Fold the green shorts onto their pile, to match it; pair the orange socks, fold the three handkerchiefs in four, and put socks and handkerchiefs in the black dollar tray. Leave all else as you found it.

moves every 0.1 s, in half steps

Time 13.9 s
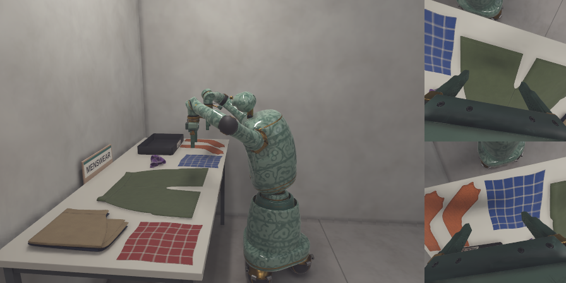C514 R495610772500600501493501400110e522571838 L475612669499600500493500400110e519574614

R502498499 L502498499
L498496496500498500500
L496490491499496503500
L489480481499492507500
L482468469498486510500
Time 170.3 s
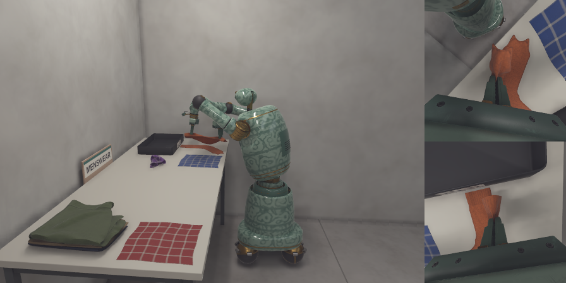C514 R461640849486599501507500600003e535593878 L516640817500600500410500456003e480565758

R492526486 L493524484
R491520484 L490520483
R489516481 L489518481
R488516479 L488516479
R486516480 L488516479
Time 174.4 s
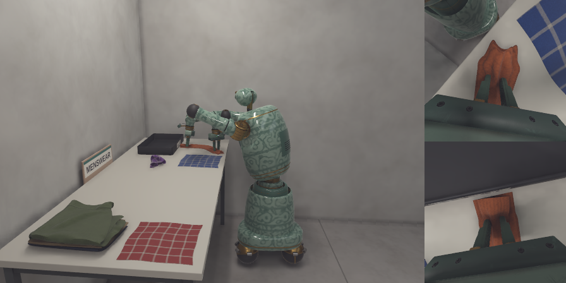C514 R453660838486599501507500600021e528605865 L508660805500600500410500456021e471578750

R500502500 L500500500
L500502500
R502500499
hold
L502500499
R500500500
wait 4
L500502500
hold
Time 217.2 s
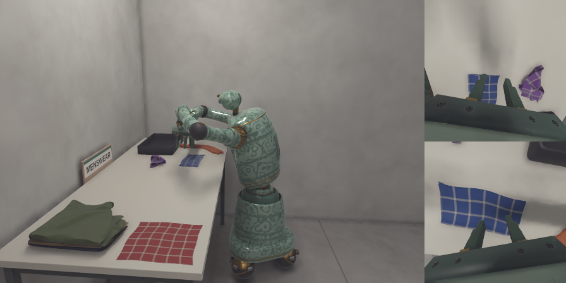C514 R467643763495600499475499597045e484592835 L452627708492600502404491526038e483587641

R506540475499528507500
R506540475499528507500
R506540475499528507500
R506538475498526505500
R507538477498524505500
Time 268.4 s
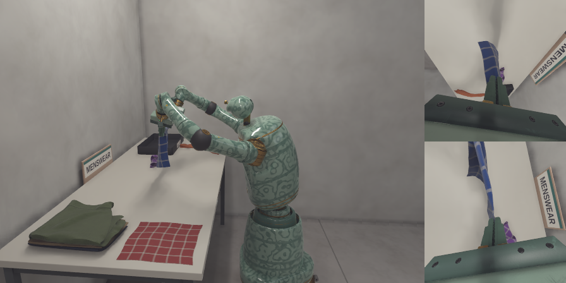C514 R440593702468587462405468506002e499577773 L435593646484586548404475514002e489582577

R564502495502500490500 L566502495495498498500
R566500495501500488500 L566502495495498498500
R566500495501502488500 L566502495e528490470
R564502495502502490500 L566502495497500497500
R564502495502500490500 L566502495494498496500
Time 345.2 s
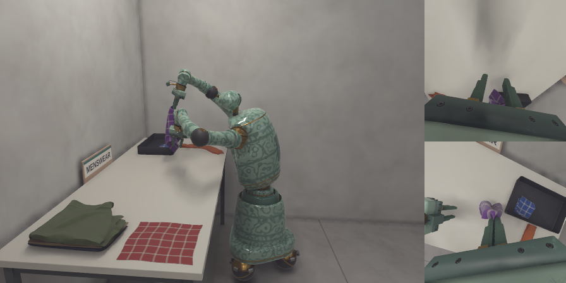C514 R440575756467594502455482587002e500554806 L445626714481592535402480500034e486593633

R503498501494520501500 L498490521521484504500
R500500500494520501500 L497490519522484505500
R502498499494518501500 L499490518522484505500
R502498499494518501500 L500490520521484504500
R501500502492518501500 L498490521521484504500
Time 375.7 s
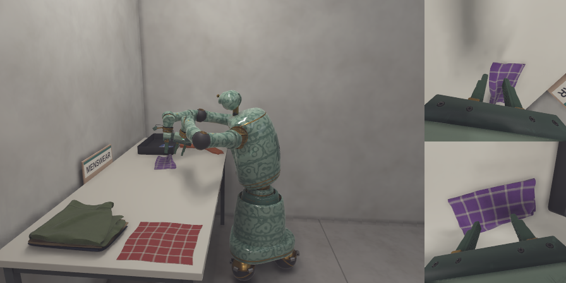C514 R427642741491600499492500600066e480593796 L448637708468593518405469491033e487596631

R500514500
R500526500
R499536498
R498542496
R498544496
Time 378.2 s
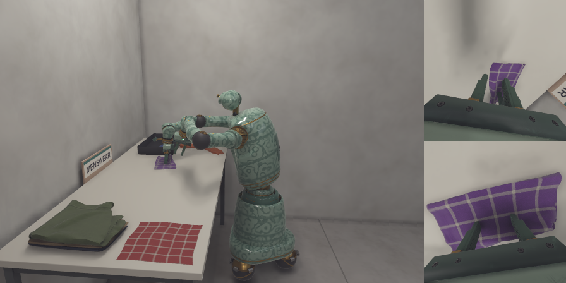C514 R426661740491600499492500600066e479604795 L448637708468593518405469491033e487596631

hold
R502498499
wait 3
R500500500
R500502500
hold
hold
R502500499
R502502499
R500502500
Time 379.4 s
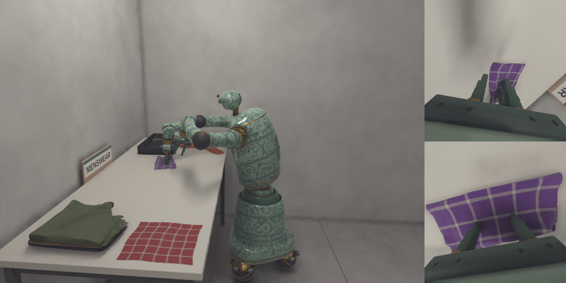C514 R426661740491600499492500600066e479604795 L448637708468593518405469491033e487596631

R498502501
R494502501
R491500500
R488500499
R487500499
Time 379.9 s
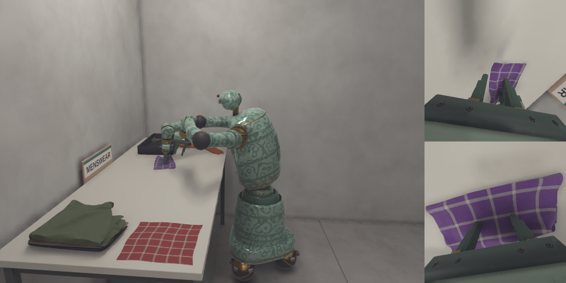C514 R424661739491600499492500600066e479604792 L448637708468593518405469491033e487596631

R487500499
R487500501
R487500501
R488500499
R490498498
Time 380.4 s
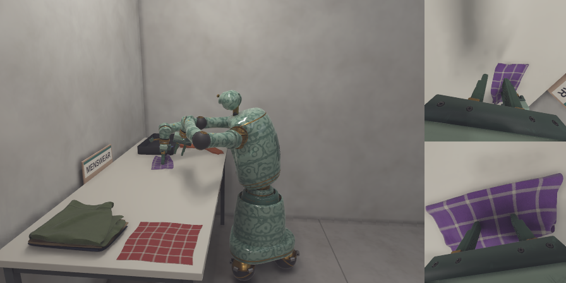C514 R421661739492600499492500600066e481605787 L448637708468593518405469491033e487596631

R493498499
R494500501
hold
hold
hold
hold
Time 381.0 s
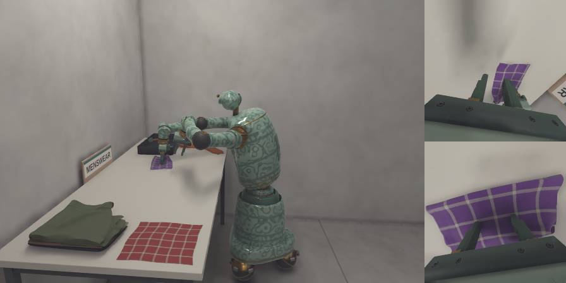C514 R420661739491600499492500600066e481606785 L448637708468593518405469491033e487596631

R500502500
R500504500
hold
R500506500
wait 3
R500506500500500500493
hold
hold
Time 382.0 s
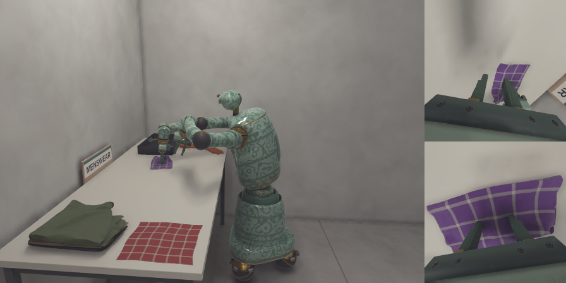C514 R420661739491600499492500600059e481606784 L448637708468593518405469491033e487596631

hold
R500506500500502500495
hold
hold
hold
R500508500501500502494
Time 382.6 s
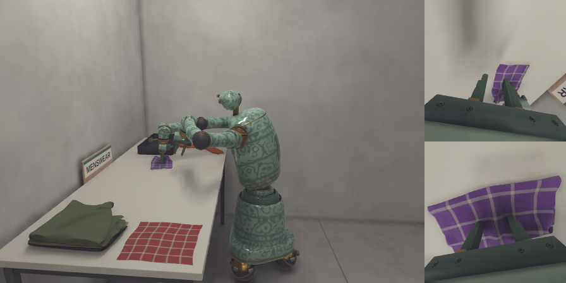C514 R420661739491600499493500600054e482606784 L448637708468593518405469491033e487596631

hold
R501506502500500500500
hold
R500506500500500500494
hold
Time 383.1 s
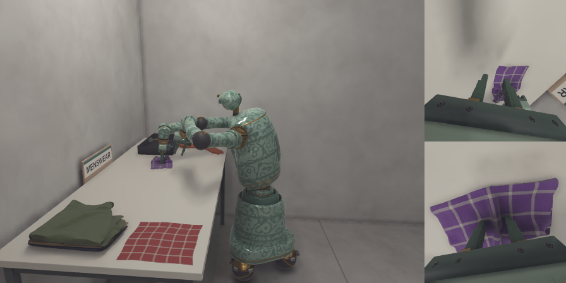C514 R420661739491600499493500600043e481606785 L448637708468593518405469491033e487596631

hold
hold
R502508499500500500494
hold
R502506499
hold
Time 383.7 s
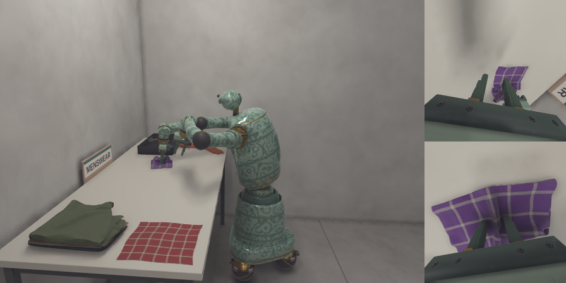C514 R420661739491600499493500600037e481606785 L448637708468593518405469491033e487596631

R500506500500500500495
hold
hold
R502508499
R502508499500500500494
R500506500
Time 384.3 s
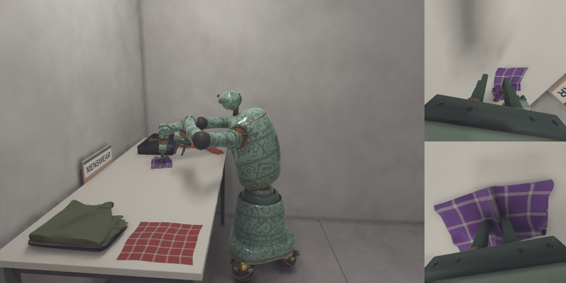C514 R420661739491600499493500600027e481606786 L448637708468593518405469491033e487596631

hold
hold
R500508500500500500494
hold
R502506499
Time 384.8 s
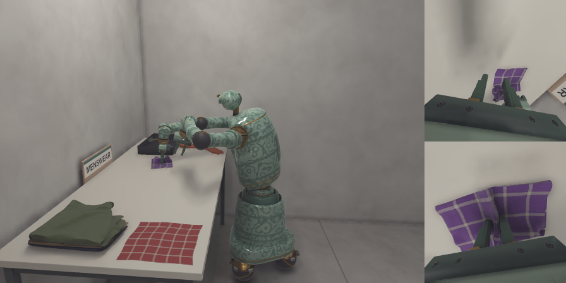C514 R420661739491600499493500600021e481606785 L448637708468593518405469491033e487596631

hold
R500508500500500500494
hold
R502506499
hold
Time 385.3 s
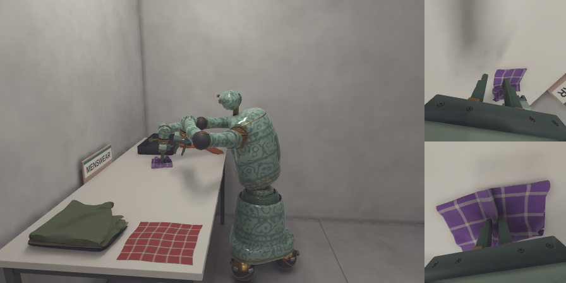C514 R420661739491600499493500600015e481606786 L448637708468593518405469491033e487596631

R500506500500500500495
hold
hold
R500508500
R500508500500500500496
hold
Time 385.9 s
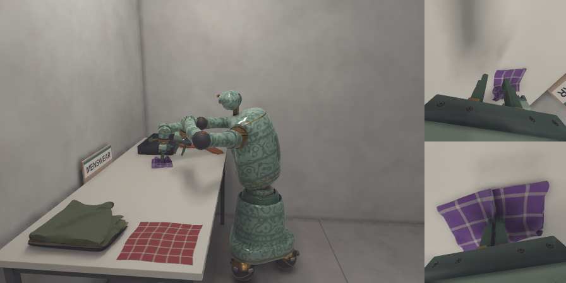C514 R420661739491600499493500600005e481606785 L448637708468593518405469491033e487596631

R502506499500500500503
hold
R500506500500500500495
hold
hold
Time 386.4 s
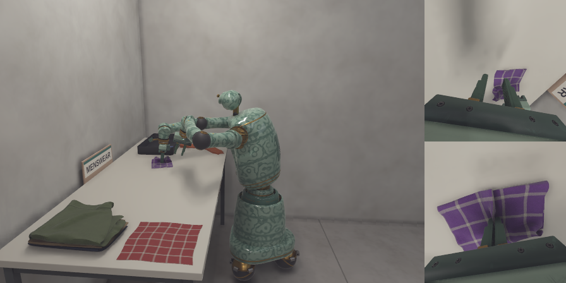C514 R420661739491600499493500600003e481606786 L448637708468593518405469491033e487596631

R502508499
hold
hold
R500506500
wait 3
R500500500
hold
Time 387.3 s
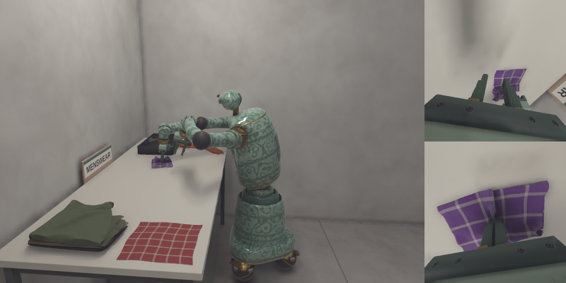C514 R420661739491600499493500600003e481606785 L448637708468593518405469491033e487596631

R502494499
R502486499
R502478499
R502472499
R500464500502500499500
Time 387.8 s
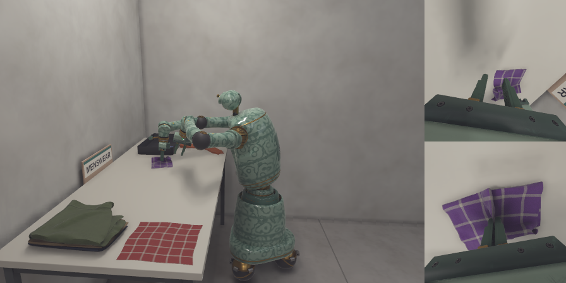C514 R420657739491600499493500600003e481603785 L448637708468593518405469491033e487596631

R501458502
R503454501e504488494
R503448503
R502442505
R501432506499500503500
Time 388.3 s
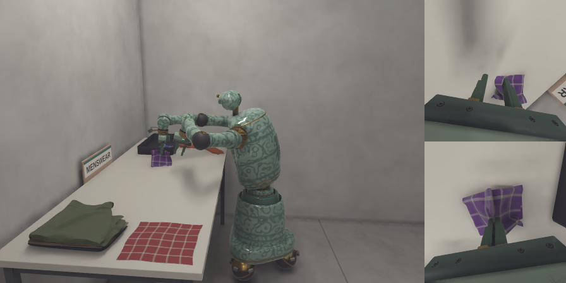C514 R420644740491600500493500600003e483598783 L448637708468593518405469491033e487596631

R500426511500502504500
R500426515
R499432518499502503500
R500440520499502503500
R499450527501504502500
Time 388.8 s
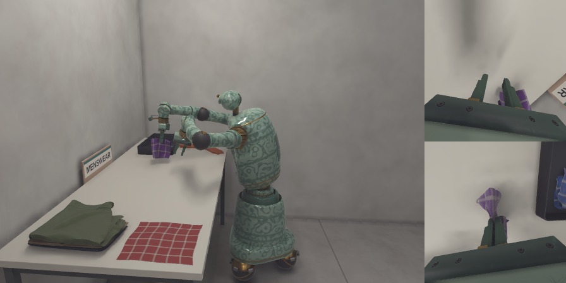C514 R420626743488599499494500600003e485588784 L448637708468593518405469491033e487596631

R498458534501504502500
R498462545
R501464556499502503500
R503468565499504503500
R503472571499504503500
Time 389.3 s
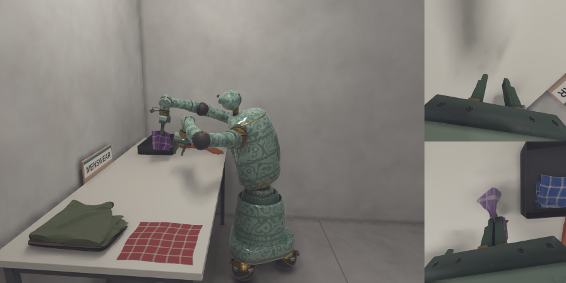C514 R419617756486599500497500600003e483581798 L448637708468593518405469491033e487596631

R502476573501504502500
R501480576501504502500
R502486573501502502500
R503492569501502502500e504502566
R502498567501502502500 Le500500500
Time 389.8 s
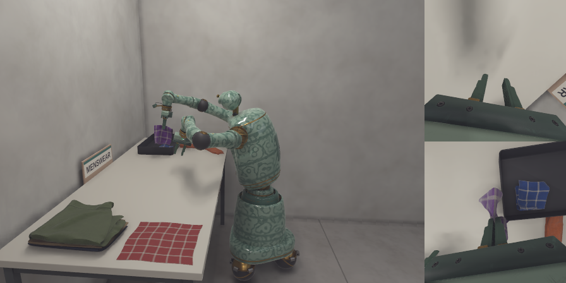C514 R419612775483599501500499600003e484579818 L448637708468593518405469491033e487597631

R500500568501504502500e506506557
R504494568e509502553
R504502568502502499500
R498502569502502499500
R503498569503502501500
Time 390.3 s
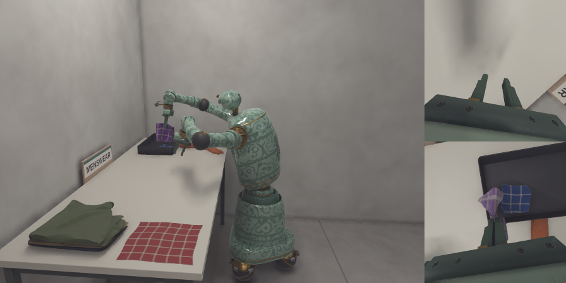C514 R419612793482598502502499600003e487579832 L447638708468593518405469491033e487597631

R505496570503504501500
R503498569
R500500568503502501500
R503498569503502501500
R503496571
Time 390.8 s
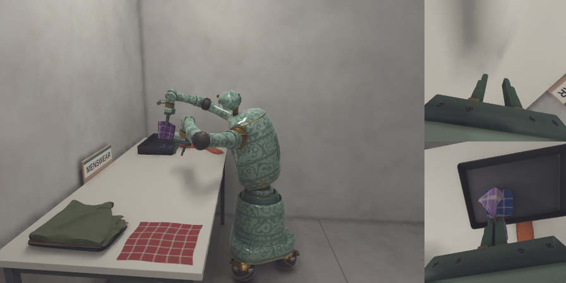C514 R419612812481598504504497600003e491579843 L448637708468593518405469491033e487597631

R503498571503502501500
R501500570503504501500
R501500570
R503498569501502502500
R503498569503502501500
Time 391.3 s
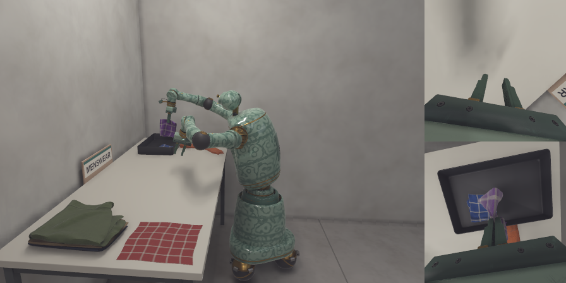C514 R419612830481598505506496600003e496580851 L448637708468593518405469491033e487597631

R503498571503504501500
R503498569
R504498568503502501500
R504498568503502501500
R504500566503502501500
